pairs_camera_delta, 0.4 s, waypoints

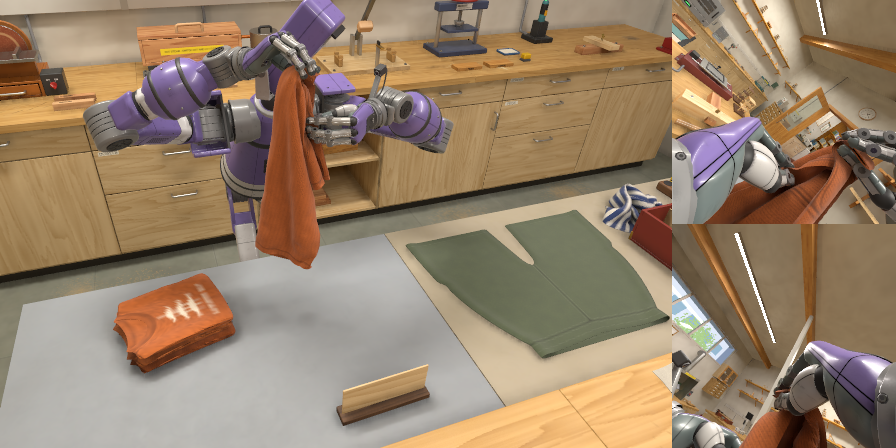R -48 -293 953, 78 59 -21, 30 -65 -70, 0, tips 14 38 125, 22 52 126, 2 55 127, -13 48 122. L -47 -202 987, -99 8 -14, -16 -58 80, 0, tips 15 -37 125, 22 -51 126, 3 -50 126, -13 -47 122. Base. Camera 1721, 2 -81 -58

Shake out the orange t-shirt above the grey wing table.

R: position x=+0 y=+0 z=+0 grip=-1 thumb thumb_x=+8 thumb_y=+46 thumb_z=-28 index index_x=-4 index_y=-30 index_z=-16 middle middle_x=+3 middle_y=-17 middle_z=-10 ring ring_x=+0 ring_y=-1 ring_z=+0 | L: position x=+4 y=-4 z=-1 rotation rx=-2.6 ry=+1.8 rz=-4.0 grip=+1 thumb thumb_x=+6 thumb_y=-46 thumb_z=-27 index index_x=-4 index_y=+29 index_z=-16 middle middle_x=+3 middle_y=+14 middle_z=-8 ring ring_x=+0 ring_y=+0 ring_z=+0 | base forward=+0 left=+0 turn_left=+0.0
